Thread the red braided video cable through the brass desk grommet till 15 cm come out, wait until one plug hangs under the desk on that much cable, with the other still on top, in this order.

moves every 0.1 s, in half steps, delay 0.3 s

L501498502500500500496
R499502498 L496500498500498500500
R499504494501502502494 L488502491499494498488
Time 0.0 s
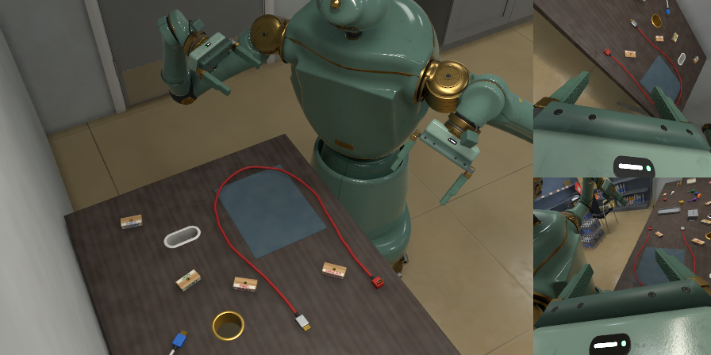C547 R478706524578529445442501418110e429758580 L569718446446575462421470553110e660716473

R493510485504506502500 L473506479497486495500
R489518474505508504492 L456506466494478494485
R483526464506510506500 L444508457493472492500
R480532456507512508492 L439510453493468492490
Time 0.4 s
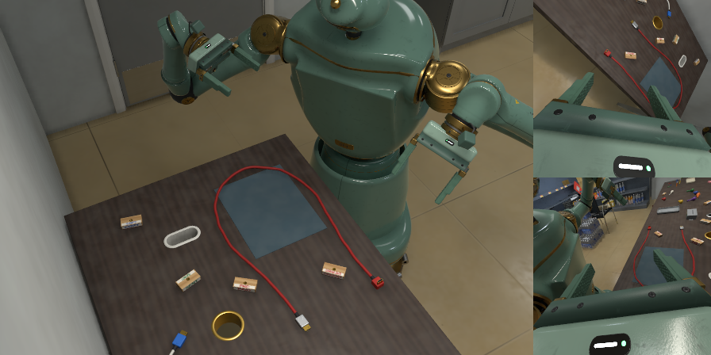C547 R478707523577530444441501419104e429758581 L567719444448576460419471551094e658717471

R479536450508514509500 L440510459492466491500
R479538445510516508491 L445514470492466491494
R476540445510518508500e497494495 L454520486490466492500
R476540445510518508492e497494490 L465524505492466491496
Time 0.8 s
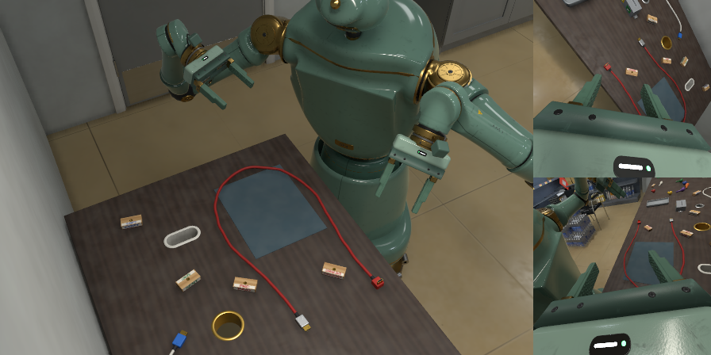C547 R474713514572536440435502424088e428757582 L555721435462576448408478533070e639718456

R475540443508518509500e496492489 L472526515492466491500
R473540444509518511491e496490486 L473528521493468492495
R473540444511518510500 L474528523493468492500
R476538445511518510492 L475528524495466491495e429420506
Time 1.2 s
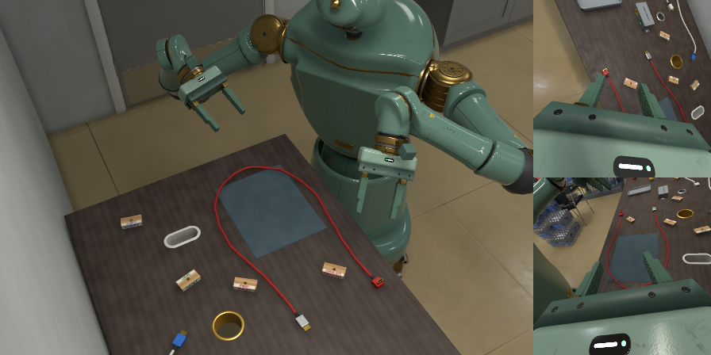C547 R469722502562544435426504433071e427755582 L546726433483575437401486510060e622711449

R476540445508518509500 L476528526494466490500e420412515
R473540444508518509492 L478528525494466490496e414418524
R474538446508516509500 L478528525495466491500
R478534448508516509496 L478526525493466492496
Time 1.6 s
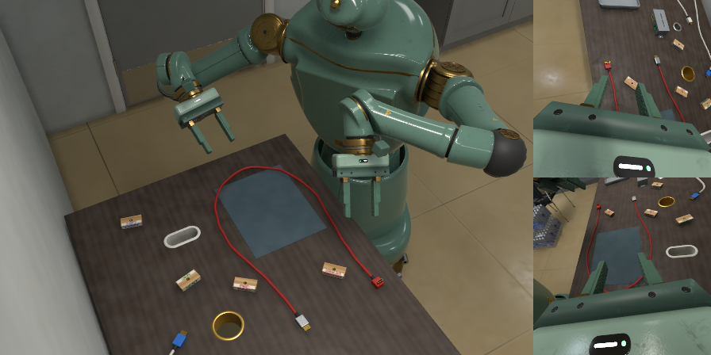C547 R463731489550554432418503443054e426753578 L540733438504572431401492486050e607697449

R480532456508514509500 L478526525493468492500
R483526464507512508500 L477522523495472491500
R489516474505510504500 L482516520497478495500
R492510484502506503500 L488512514498484497500
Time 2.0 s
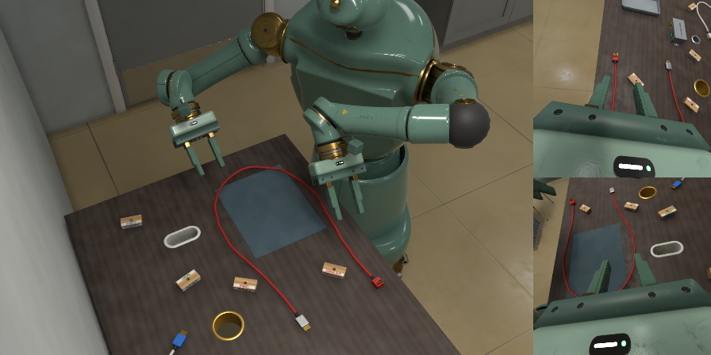C547 R458739477538561431412501452042e427752572 L534739443527567431408497462042e587682455

R497504490501504502500 L495506508499492498500
R501500497500502500497
hold
hold
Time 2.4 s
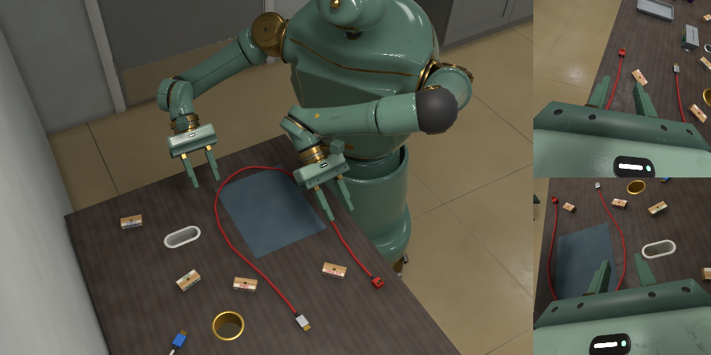C547 R455743472533564431410500457042e427751568 L531743447540564434414500448042e573679461

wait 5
R501498502 L502498503
hold
hold
R502498499 L502500499500500500497
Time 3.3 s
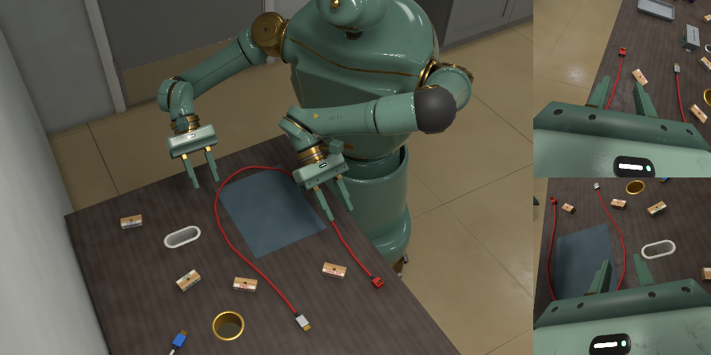C547 R456743472532564430409500458039e427751567 L531743447540564434415500448042e572679461

R505506492 L506508491
R509514480501500502496 L515518482500500500496
R519530463 L526534466
R526540447500500500496 L535548453500502500497
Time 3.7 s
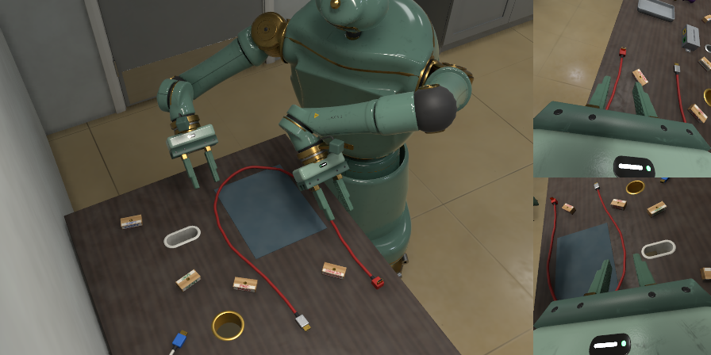C547 R456743472532564430409500458039e427751567 L531743447540564434415500448040e573679461

R529546440 L538556447e545564459
R529544443 L536552448e546566463
R523534456498502501500 L530540461
R512518474 L519524477
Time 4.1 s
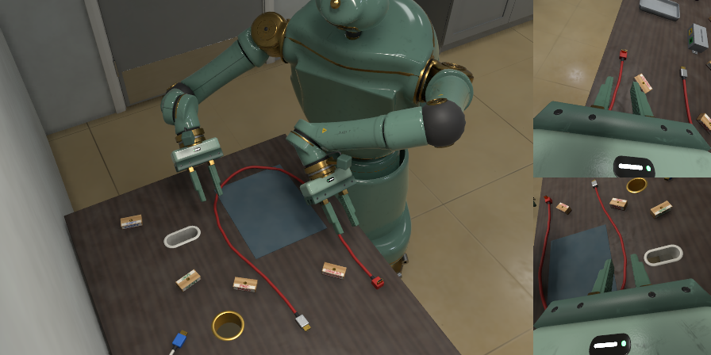C547 R459749464532565431409500458031e430754561 L536750440540564434414500448032e578685456

R505506490 L508510490
R502502496 L502502496500502500500
R500500500
hold
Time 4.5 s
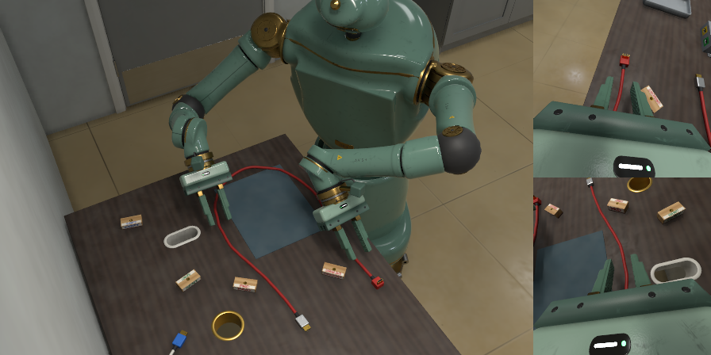C547 R463756454532564430409500459031e435757555 L542759431539564434414500449032e586696450

R501498502500500500497 L501498502500500500497
R501502502500500500497 L501500502
R501506502 L501504502500500500497
R501512502 L501510502
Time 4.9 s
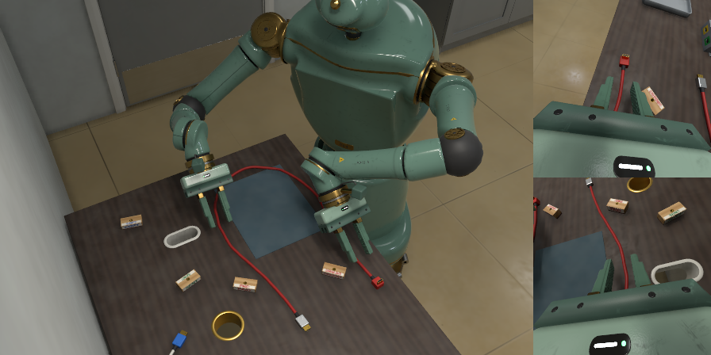C547 R464757454532564430409500459031e435757554 L542760430539564434414500449032e586697450

R501518502500500500495 L501514502498500501497
R501522502 L501518502
R501520502e510516505 L501518502500500500500
R501514502 L500512500
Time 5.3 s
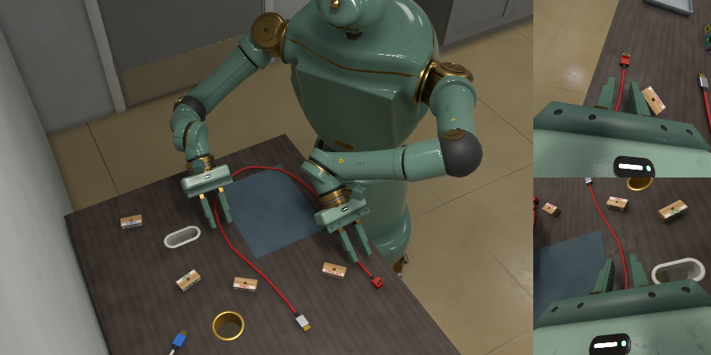C547 R464758454532564430409500459028e436758555 L542761430539564434414500449026e586698449

R501508502 L500506500
R500502500 L501502502
hold
hold
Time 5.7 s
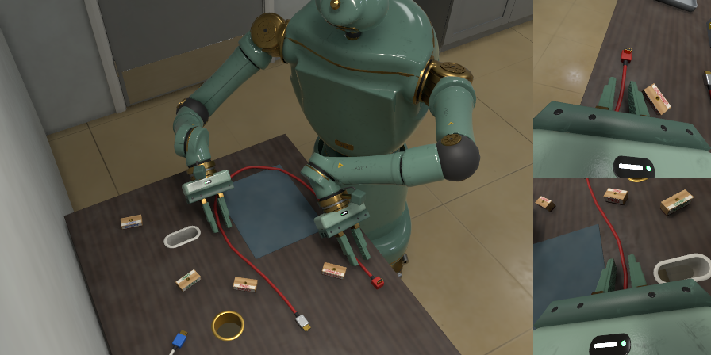C547 R464763454532564430409500459023e437761556 L542764430539564434414500449023e586700449

R501500502 L501502502
R501502502500500500477 L501504502500500500477
hold
hold
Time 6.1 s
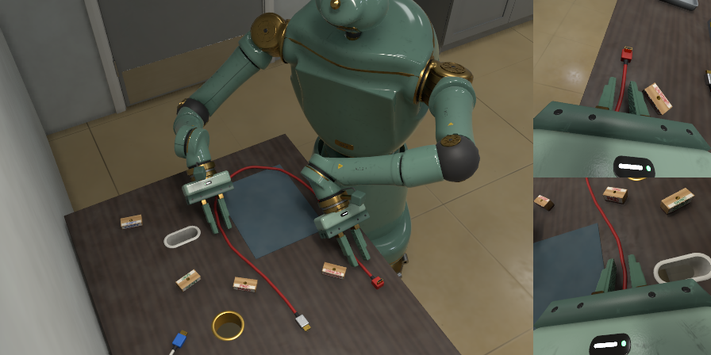C547 R464763454532564430409500459023e437761556 L542765431539564434414500449023e586701449

hold
R503500501
R501494502
R503482501
R501458497 L503500501
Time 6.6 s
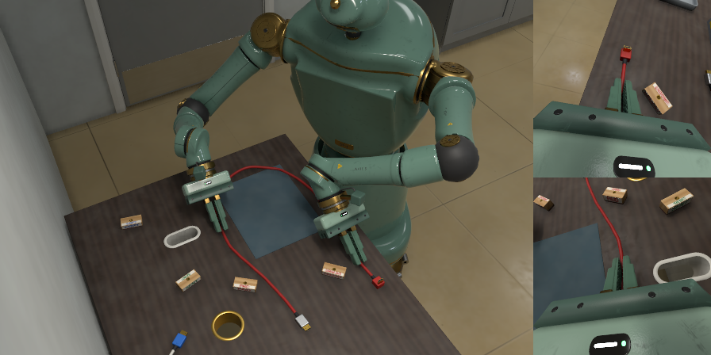C547 R464763454531564430409500459006e437761556 L542765431539564434414500449006e585701449

R499438494
R500420488501500502500
R499406482504500502500
R499400479504500502500
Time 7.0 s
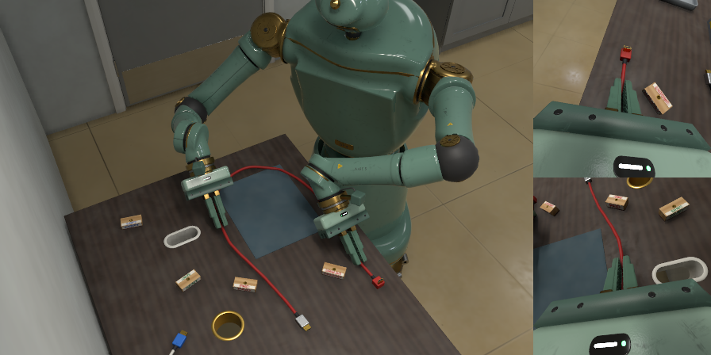C547 R464758454532564430409500459006e436759555 L542765431539564434414500449006e585701449

R500398477504500502500e499426444
R501398474504500502500 L500500500
R501394474504500502500
R499394475504502502500
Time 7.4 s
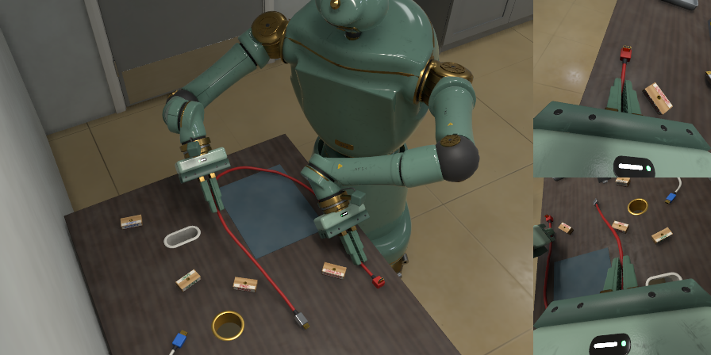C547 R464738450531567432409500458006e433746545 L542765431539564434414500449006e586701449

R494400475504504502500
R488410479507508503500
R480418482507514503500
R470436485508520505500
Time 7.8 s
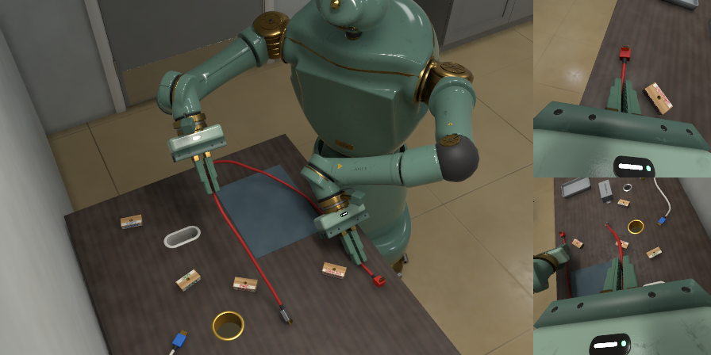C547 R463716444530570435409500459006e435727535 L542765431539564434414500449006e585701449

R466452490509522504500
R471468494507518503500
R482480497504512502500
R493490500502506503500
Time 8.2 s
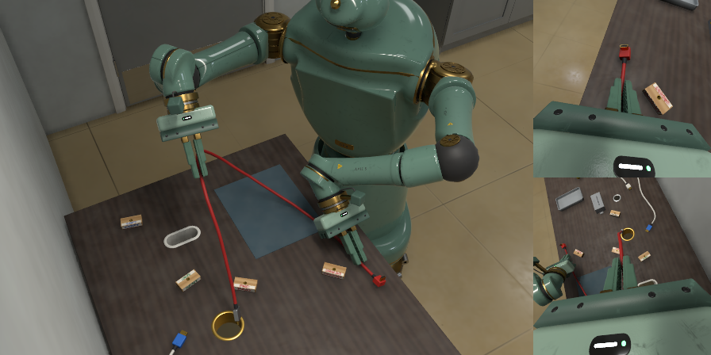C547 R459700440521574437405501469006e439709529 L542765431539564434414500449006e585701449

hold
hold
hold
hold
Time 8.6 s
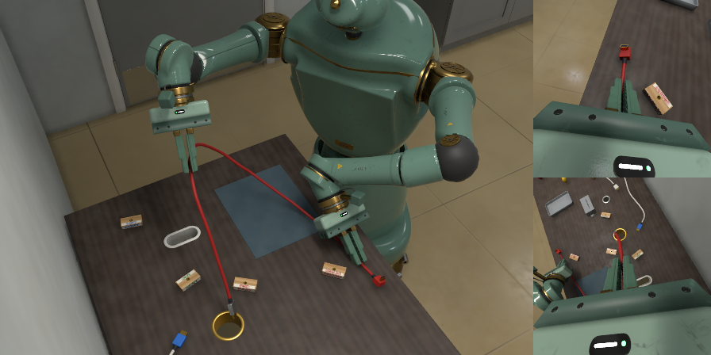C547 R455697440515577438403500476006e441702529 L542765431539564434414500449006e585701449

hold
hold
hold
hold
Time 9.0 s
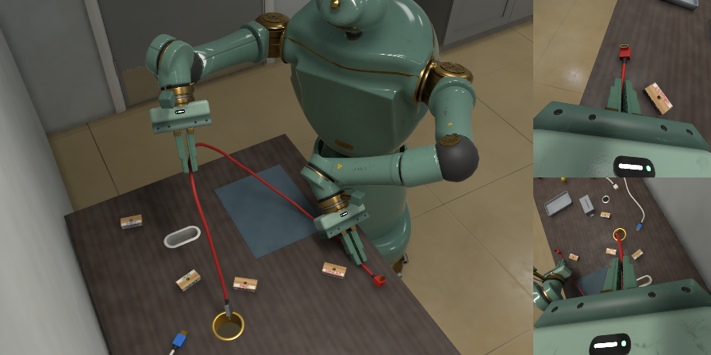C547 R455697440515577438403500476006e441702529 L542765431539564434414500449006e585701449

hold
hold
hold
hold
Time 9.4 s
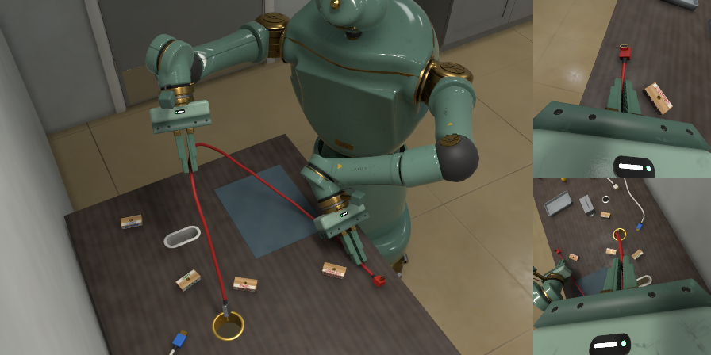C547 R455697440515577438403500476006e441702529 L542765431539564434414500449006e585701449

hold
hold
hold
R499500503
